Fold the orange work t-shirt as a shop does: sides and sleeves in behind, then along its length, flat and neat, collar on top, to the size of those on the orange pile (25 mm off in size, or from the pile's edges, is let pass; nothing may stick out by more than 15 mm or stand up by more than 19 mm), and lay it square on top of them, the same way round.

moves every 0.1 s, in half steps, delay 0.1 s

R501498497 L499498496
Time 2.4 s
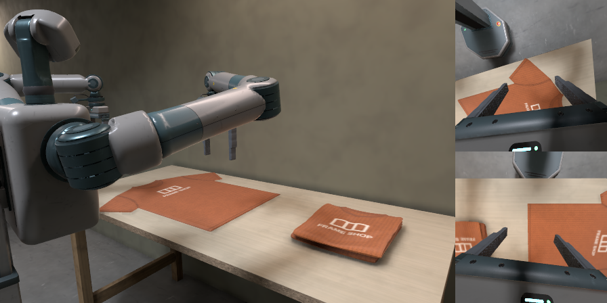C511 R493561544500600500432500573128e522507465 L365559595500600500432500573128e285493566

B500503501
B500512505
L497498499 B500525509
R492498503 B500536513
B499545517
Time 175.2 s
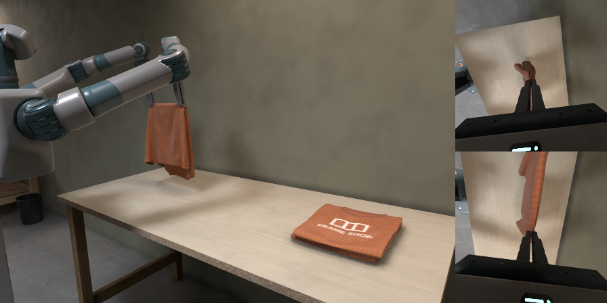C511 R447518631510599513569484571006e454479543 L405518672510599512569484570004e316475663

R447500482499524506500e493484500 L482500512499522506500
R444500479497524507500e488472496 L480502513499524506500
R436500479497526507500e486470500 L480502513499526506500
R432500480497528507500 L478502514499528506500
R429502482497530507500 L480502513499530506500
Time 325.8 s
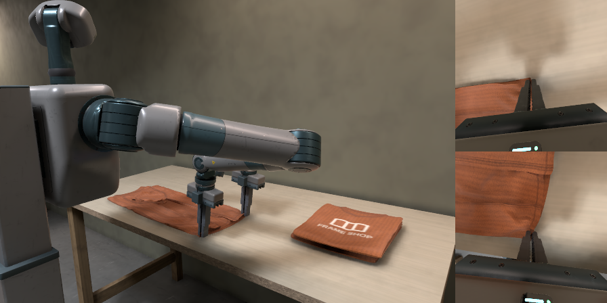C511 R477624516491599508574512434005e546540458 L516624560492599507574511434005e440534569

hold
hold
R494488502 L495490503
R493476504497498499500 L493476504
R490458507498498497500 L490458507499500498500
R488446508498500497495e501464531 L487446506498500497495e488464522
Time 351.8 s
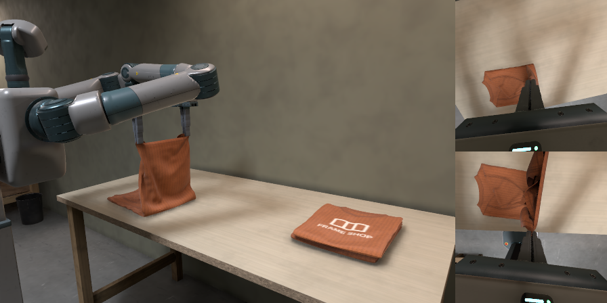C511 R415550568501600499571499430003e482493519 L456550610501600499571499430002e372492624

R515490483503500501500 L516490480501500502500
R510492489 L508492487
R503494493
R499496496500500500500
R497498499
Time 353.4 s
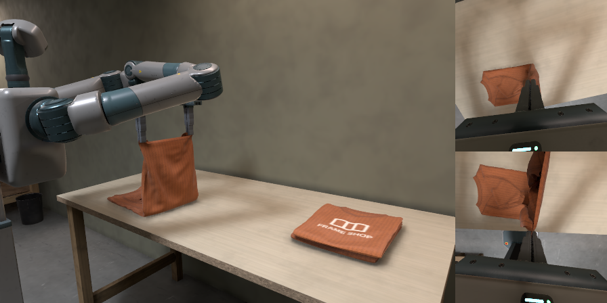C511 R418549565500600500571500430003e484494514 L459549607500600500571500430002e375490620

R485498510 L484498508 B500494500
R483498511 L482498509 B500493500
R483498511 L483498511 B500493500
R483498511 L482498512 B500493500
R480498513 L480498513 B500492500
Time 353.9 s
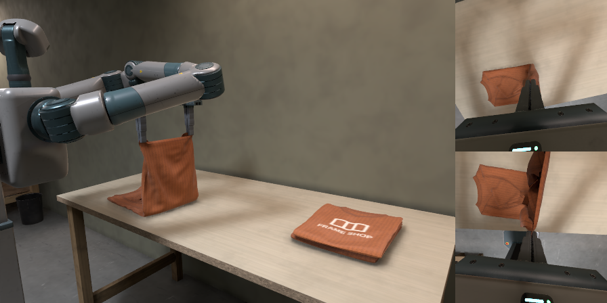C511 R418549565500600500571500430003e485493516 L459549607500600500571500430002e375490621

R478498514 L478498514 B500490500
R477498515 L477498515 B500490500
R477498515 L477496515 B499490500
R474498519 L475498516 B499489500
R472496519 L472496519 B500488500
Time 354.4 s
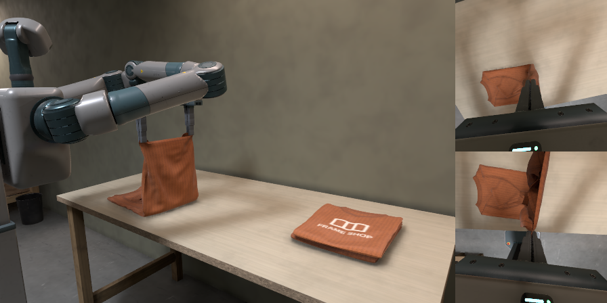C511 R418549565500600500571500430003e487492518 L459549607500600500571500430002e376490622

R474498519 L473498520 B500487500
R473498520 L473498520 B500487500
R473498520 L471498521e478496521 B500487500
R469498522 L468496521 B500486500
R468498524 L466496525 B500486500
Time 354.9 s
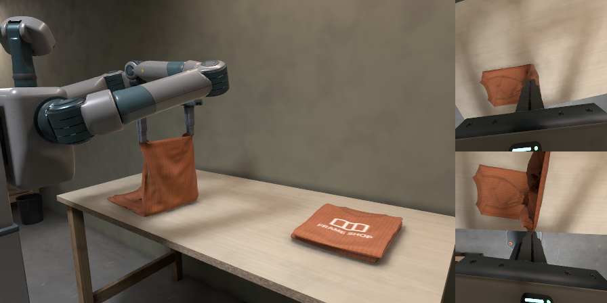C511 R418549565500600500571500430003e489491521 L460549607500600500571500430002e376489623

R468498524 L468498524 B500485500
R466498525 L466500525 B500485500
R466498525 L468500524 B500484501
R466498525 L466498525 B500484500
R464498526 L464498526 B499484500
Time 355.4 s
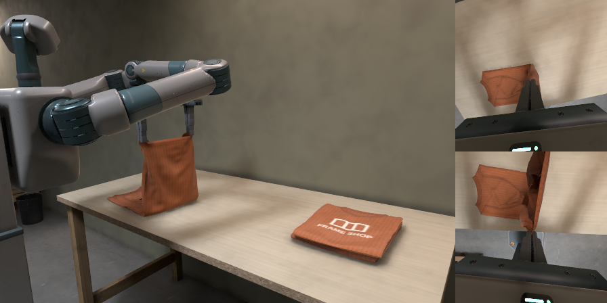C511 R418549565500600500571500430003e491490523 L460549607500600500571500430002e376489623

R464498526 L464498526 B499484500
R463498527 L463496527e469496522 B500483500
R464498526 L463496527e471496521 B500483500
R465500527 L465498527 B500483500
R464498526 L464500526 B500483500
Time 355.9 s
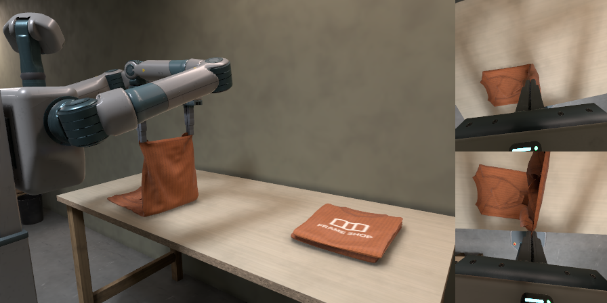C511 R418549565500600500571500430003e492489525 L459549607500600500571500430002e376489623

R463498527 L464498526 B500483500
R463498527 L463498527 B500483500
R463498527 L463498527 B500483500
R464498526 L464498528 B500483500
R464500526 L465498527 B500483500
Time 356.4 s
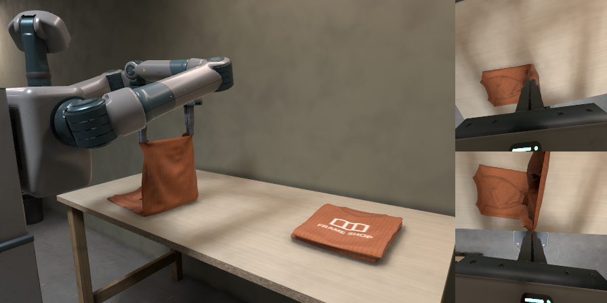C511 R418549565500600500571500430003e493488527 L459549607500600500571500430002e376489622

R464500526 L464498526 B500483500
R465498527 L464498526e470500517 B499483500
R464498526 L464498526e469498515 B499483500
R466498525 L464496526 B500483500
R466498525 L466498525 B500483500
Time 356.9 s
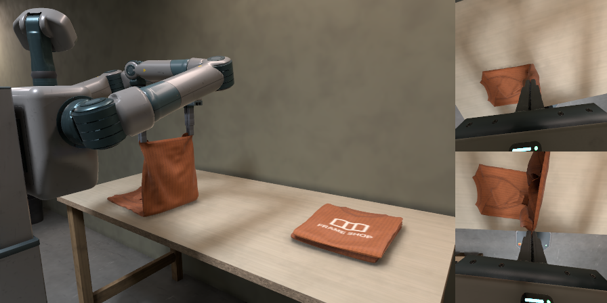C511 R418549565500600500571500430003e493487528 L459549607500600500571500430002e375489620

R467498526 L469498525 B500484500
R468498524 L468498524 B500484501
R468498524 L468498524 B500485500
R469498522 L466498522 B500485500
R469498522 L468498521 B500486500
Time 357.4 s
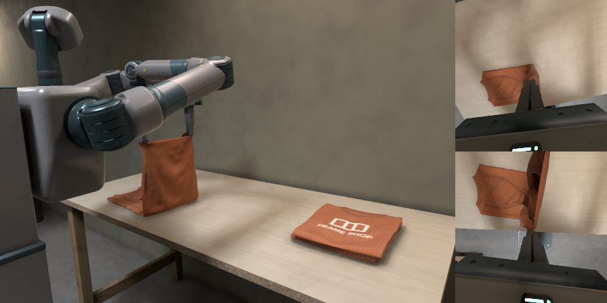C511 R418549565500600500571500430003e493487528 L459549607500600500571500430002e375490618

R471498521 L471498521 B500486500
R471498521 L473498520 B499486500
R472498519 L474498519 B499486500
R473498517 L475498516e478498507 B500487500
R475498516 L475498516 B500488500
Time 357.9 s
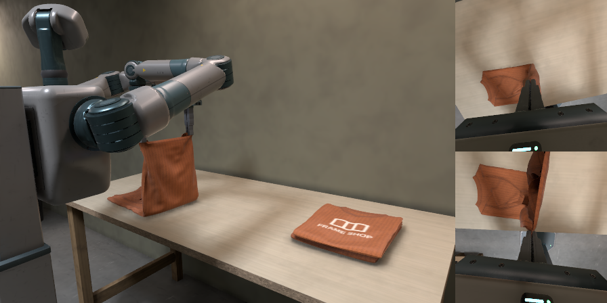C511 R418549565500600500571500430003e493486527 L459549607500600500571500430002e375491615

R478498517 L476498518 B500489500
R477498515 L477498515 B500489500
R478498514 L478496514 B500490500
R482498512 L480496513 B500490500
R483498511 L483498511 B500491500
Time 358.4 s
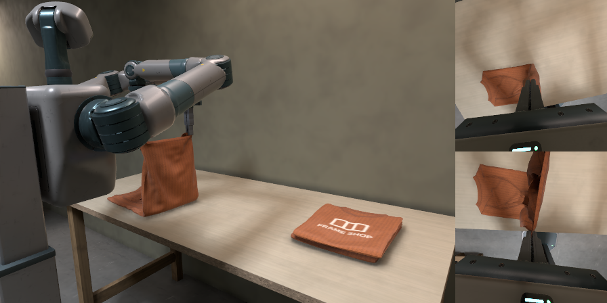C511 R418549565500600500571500430003e492486526 L459549607500600500571500430002e374491613

R483498511 L485498510 B500492501
R485498510 L485498510 B500493500
R485498510 L485498510 B500493500
R488498508 L487498506 B500494500
R489498505 L489498505 B500495500
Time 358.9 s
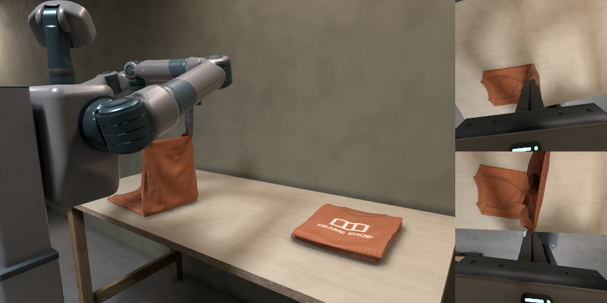C511 R417549566500600500572500430003e492486526 L459549608500600500572500430002e374491611

R491498504 L491498504 B500495500
R492498503 L491498504 B500496500
R494498502 L494498502 B500497500
R496498501 L496498501 B500498500
R496498501 L496498501
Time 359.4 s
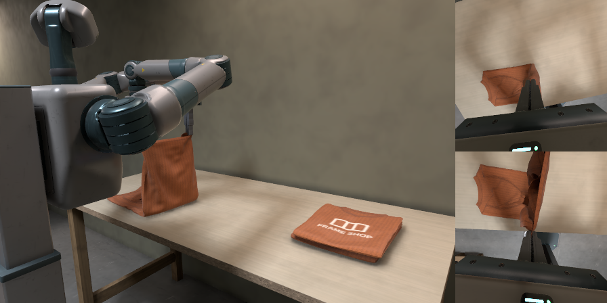C511 R417549566500600500572500430003e492486526 L458549607500600500571500430002e374492610

hold
hold
hold
hold
R510498489 L510498489
